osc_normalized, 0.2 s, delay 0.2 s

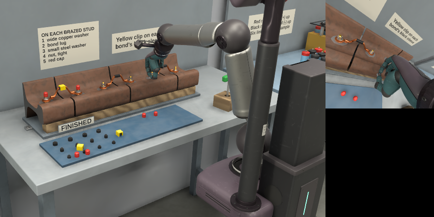R 576 31 936, -1 0 -100, 96 -29 -1, 2, tips 18 34 106, 19 58 108, 6 43 66, -9 41 59, -20 39 54. Base. Camera -711 1003 1539, 71 -57 -41, -61 -79 4

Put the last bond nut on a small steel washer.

[0.128, -0.255, 0.027, 0.001, 0.004, -0.078, 1.00, 0.000, 0.000, 0.000, 0.000, 0.000, 0.000, 0.000, 0.000, 0.000, 0.000, 0.000, 0.000, 0.000, 0.000, 0.000, 0.000, 0.000, 0.000]
